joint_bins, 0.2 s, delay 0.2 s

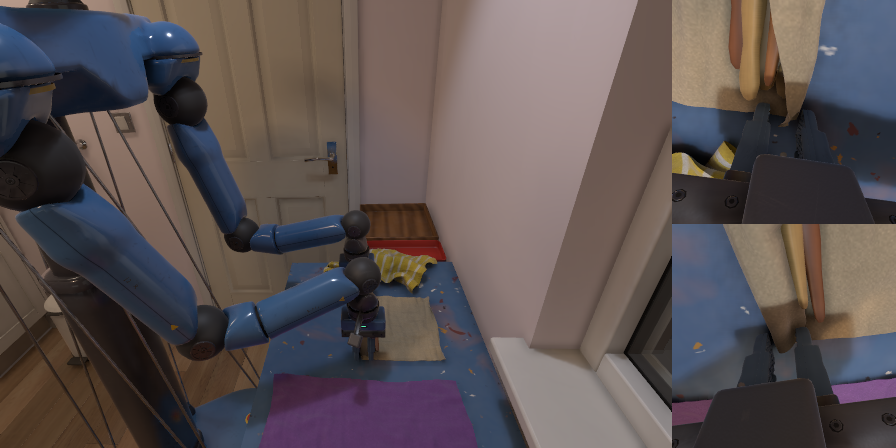R joints -23 15 87 0 -102 -67, 495 -39 841, 0 0 -100, 100 0 0, 22. L joints -6 8 97 0 -105 -84, 480 173 840, 0 0 -100, -100 0 0, 26. Torso joints 708. Base. Camera 494 -612 1504, -7 87 -48, 100 6 -5

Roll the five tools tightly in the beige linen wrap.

128 128 127 128 129 128 59 128 128 128 128 129 128 71 128 128 128 128
